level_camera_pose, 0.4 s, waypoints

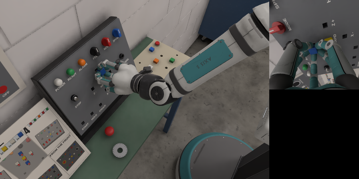R -87 593 469, -75 37 55, -47 29 -84, 18, tips 0 -17 146, 16 -5 145, 10 13 146, -10 13 146, -18 -6 147. Base. Camera 831, 3 83 56, 100 -4 0
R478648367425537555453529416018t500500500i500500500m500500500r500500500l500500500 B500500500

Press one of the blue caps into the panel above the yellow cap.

R476649369425537555453529416003t499515491i484496492m487492492r510484488l524507484
